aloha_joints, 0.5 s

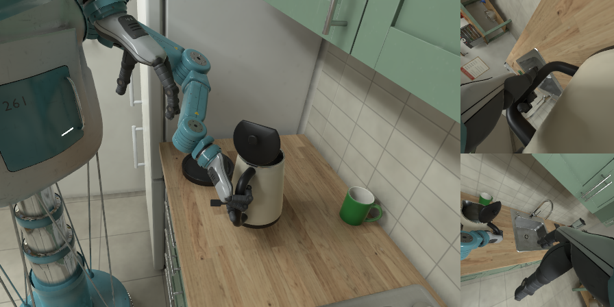R joints 112 11 -79 104 -104 101 -90, 410 23 446, 0 0 -100, 100 0 0, 96, tips 15 -12 123, 21 106 124, 4 106 125. L joints 58 40 -82 100 -5 -54 -13, 593 199 184, 82 50 -26, -41 85 34, 0, tips 60 -100 76, 22 -48 82, 8 -36 71. Torso joints 488. Camera 767 -378 713, -34 75 -57, 87 48 11
[1.010, 0.696, -1.438, 1.749, -0.083, -0.935, -0.233, 0.00, 0.060, -0.100, 0.076, 0.022, -0.048, 0.082, 0.008, -0.036, 0.071, 1.952, 0.184, -1.380, 1.808, -1.822, 1.763, -1.569, 1.00, 0.015, -0.012, 0.123, 0.021, 0.106, 0.124, 0.004, 0.106, 0.125, 0.488]

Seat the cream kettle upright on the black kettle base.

[0.915, 0.744, -1.391, 1.941, -0.152, -1.391, -0.136, 0.00, 0.064, -0.096, 0.080, 0.022, -0.047, 0.078, 0.005, -0.037, 0.065, 1.952, 0.186, -1.380, 1.815, -1.821, 1.764, -1.566, 1.00, 0.015, -0.012, 0.123, 0.021, 0.106, 0.124, 0.004, 0.106, 0.125, 0.488]
